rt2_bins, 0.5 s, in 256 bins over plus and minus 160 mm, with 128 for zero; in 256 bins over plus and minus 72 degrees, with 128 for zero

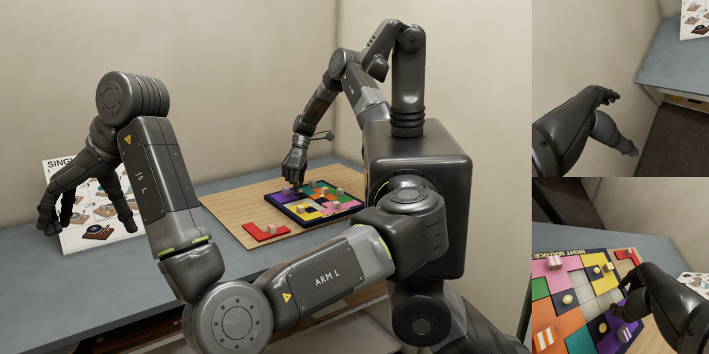R 287 -527 89, 1 2 -100, 25 97 2, 18, tips 15 24 124, 15 71 125, 6 43 74, -10 41 65, -21 40 59. L 514 313 381, 0 0 -100, -100 0 0, 96, tips 15 12 123, 21 -106 124, 4 -106 125, -13 -107 122, -28 -104 102. Base. Camera 145 824 680, 17 -91 -38, -98 -17 -4

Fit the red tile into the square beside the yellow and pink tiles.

0 160 238 128 127 129 188 206 128 128 128 128 128 128 128 128 128 128 128 129 128 127 129 129 129 128 128 128 128 0 128 128 128 128 128 128 128 128 128 128 128 128 128 128 128 128 128 128
